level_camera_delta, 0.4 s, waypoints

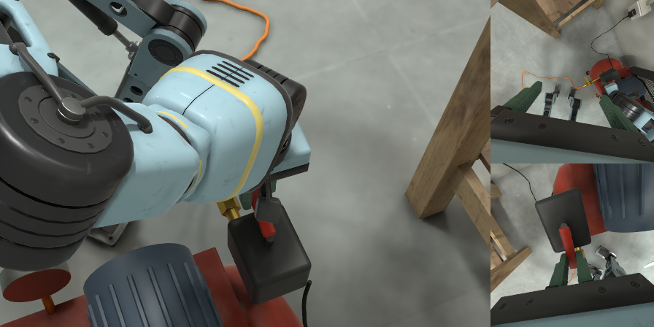R 30 774 404, 0 100 1, -95 1 -32, 16. L 181 454 575, 0 100 0, -39 0 -92, 110. Camera 1374, 2 86 50, 100 -2 0

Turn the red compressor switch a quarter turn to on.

R496500498500492500484 L500500500
